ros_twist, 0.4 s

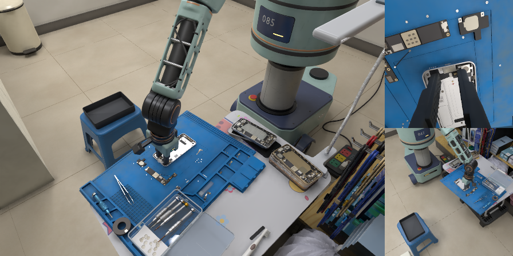R 703 66 427, 1 -12 -99, 12 -99 12, 22. Camera 945 521 1083, -44 -55 -71, -77 63 -1

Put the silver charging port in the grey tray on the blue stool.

twist: {linear: {x: 0.000, y: -0.008, z: 0.004}, angular: {x: -0.02, y: 0.06, z: 0.00}}
gripper: {position: 0.022}
